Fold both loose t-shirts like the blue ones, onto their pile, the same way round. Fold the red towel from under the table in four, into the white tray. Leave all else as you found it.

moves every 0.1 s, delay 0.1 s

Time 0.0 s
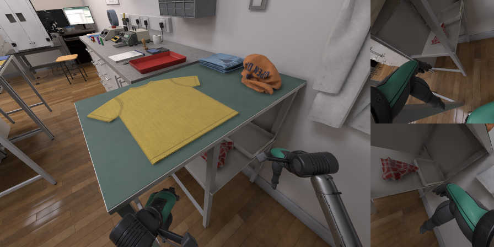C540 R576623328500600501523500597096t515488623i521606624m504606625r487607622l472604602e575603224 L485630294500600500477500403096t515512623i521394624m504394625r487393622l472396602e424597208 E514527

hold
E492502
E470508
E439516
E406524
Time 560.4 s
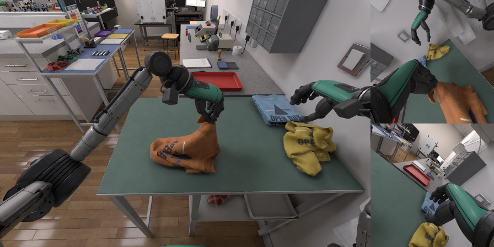C544 R587567336496593537490463592040t514519624i521574625m504574625r488575621l472577610e585599248 L522573336520598503403520486000t514456624i521450625m504449625r487453622l473451610e435576289 E500542

L486460519502487493500
L485463519504487492500
L485465519504487492500
L486464519504488492500
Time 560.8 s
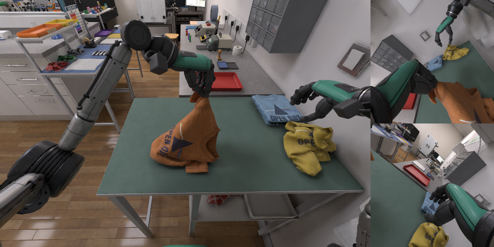C544 R587567336496593537490463592040t514519624i521574625m504574625r488575621l472577610e585599248 L516556345529595512410531469000t514456624i521450625m504449625r487453622l473451610e432571291 E500542

L486464519505488492500
L485465519505487492500
L485465519504487492500
L485464518504487492500
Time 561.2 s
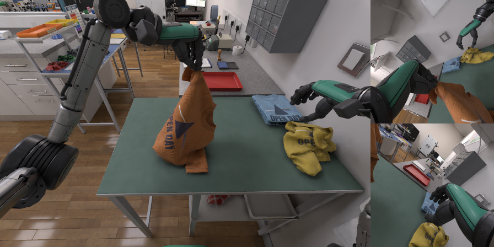C544 R587567336496593537490463592040t514519624i521574625m504574625r488575621l472577610e585599248 L510540354537590524422544455000t514456624i521450625m504449625r487453622l473451610e430568293 E500542

L485464518504487492500
L486464518505488492500
L487461517507488492500
L487457514509488492500
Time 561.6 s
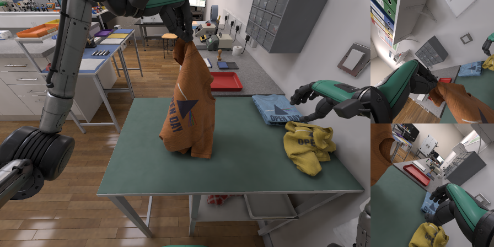C544 R587567336496593537490463592040t514519624i521574625m504574625r488575621l472577610e585599248 L503521363542581540440558445000t514456624i521450625m504449625r487453622l473451610e430562296 E500542

L486455512509488492500
L487456512509489491500
L487456513510489491500
L488459512509489493500
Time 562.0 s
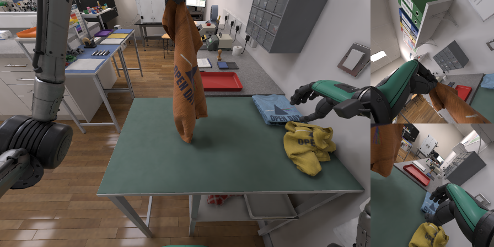C544 R587567336496593537490463592040t514519624i521574625m504574625r488575621l472577610e585599248 L497501370544569558458572445000t514456624i521450625m504449625r487453622l473451610e431556298 E500542

L493475507506493496500
L498491502
hold
hold
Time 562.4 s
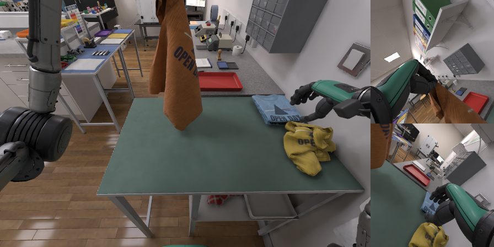C544 R587567336496593537490463592040t514519624i521574625m504574625r488575621l472577610e585599248 L495495372542564564464576447000t514456624i521450625m504449625r487453622l473451610e431554299 E500542

hold
hold
hold
L500501500
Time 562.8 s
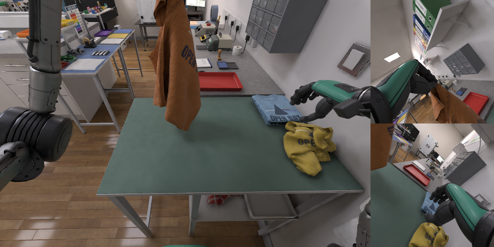C544 R587567336496593537490463592040t514519624i521574625m504574625r488575621l472577610e585599248 L495495372542564564464577447000t514456624i521450625m504449625r487453622l473451610e431554299 E500542

hold
hold
L500499499
hold
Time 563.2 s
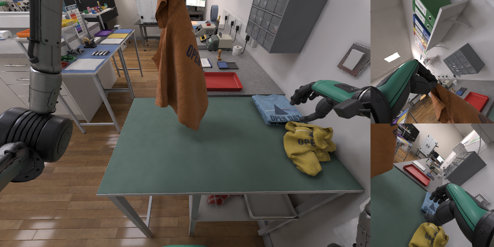C544 R587567336496593537490463592040t514519624i521574625m504574625r488575621l472577610e585599248 L495495372542564564464577447000t514456624i521450625m504449625r487453622l473451610e431554299 E500542

hold
hold
hold
hold
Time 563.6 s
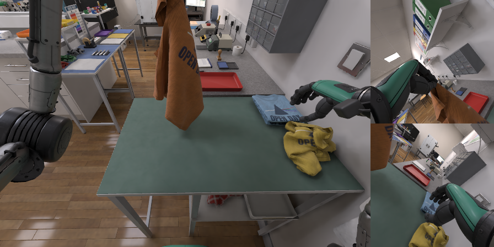C544 R587567336496593537490463592040t514519624i521574625m504574625r488575621l472577610e585599248 L495495372542564564464576447000t514456624i521450625m504449625r487453622l473451610e431554299 E500542

hold
hold
hold
hold
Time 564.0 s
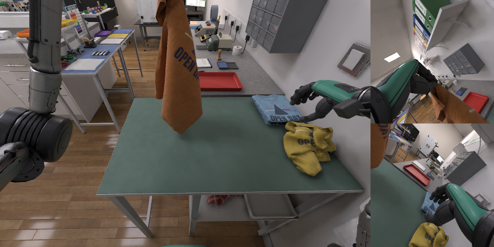C544 R587567336496593537490463592040t514519624i521574625m504574625r488575621l472577610e585599248 L495495372542564564464576447000t514456624i521450625m504449625r487453622l473451610e431554299 E500542

hold
hold
hold
hold
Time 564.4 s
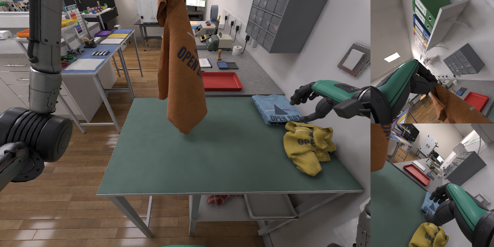C544 R587567336496593537490463592040t514519624i521574625m504574625r488575621l472577610e585599248 L495495372542564564464576447000t514456624i521450625m504449625r487453622l473451610e431554299 E500542

E500489
E500465
E500440
E500430
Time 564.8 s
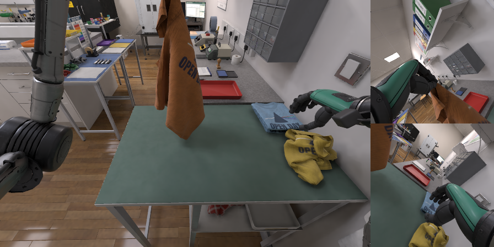C540 R587569335496593537489463592040t514519624i521574625m504574625r488575621l472577610e585601248 L495496371542564564464576447000t514456624i521450625m504449625r487453622l473451610e431555298 E500537

E500444
hold
hold
hold
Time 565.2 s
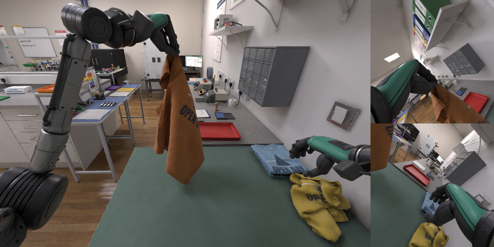C527 R587574334496593537489463592040t514519624i521574625m504574625r488575621l472577610e585606246 L495501369542564564464576447000t514456624i521450625m504449625r487453622l473451610e431560296 E500524

hold
hold
hold
hold
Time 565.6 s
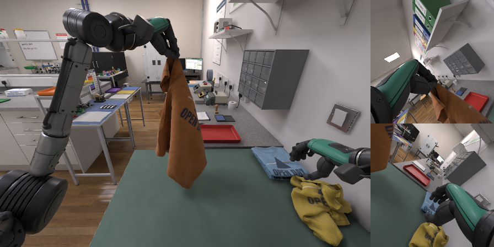C527 R587574334496593537489463592040t514519624i521574625m504574625r488575621l472577610e585606246 L495501369542564564464576447000t514456624i521450625m504449625r487453622l473451610e431560296 E500524

hold
hold
hold
hold
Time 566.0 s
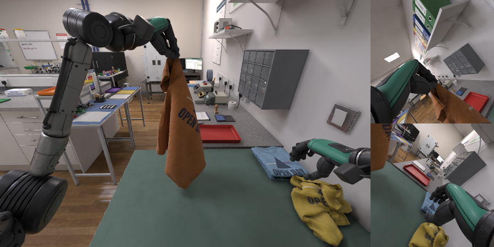C527 R587574334496593537489463592040t514519624i521574625m504574625r488575621l472577610e585606246 L495501369542564564464576447000t514456624i521450625m504449625r487453622l473451610e431560296 E500524

hold
hold
hold
hold
